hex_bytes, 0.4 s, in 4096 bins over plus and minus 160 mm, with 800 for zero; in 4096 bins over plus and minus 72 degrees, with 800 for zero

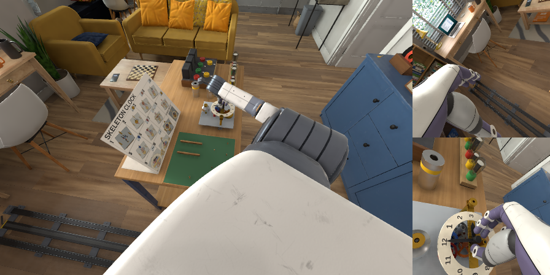R 95 626 662, 0 100 0, 60 0 80, 18, tips 15 30 124, 24 63 125, 6 63 125, -10 40 65, -21 39 59. L -477 245 113, 0 100 0, 78 0 -62, 96, tips 15 12 123, 21 -106 124, 4 -106 125, -13 -107 122, -28 -104 102. Base. Head -52 55. Camera 737, 0 82 57, 100 0 0

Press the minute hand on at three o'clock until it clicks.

800800800800800800EA98018428007FF7B780280379A801800800800800800800800800800800800800000800800800800800800800800800800800800800800800800800800800800
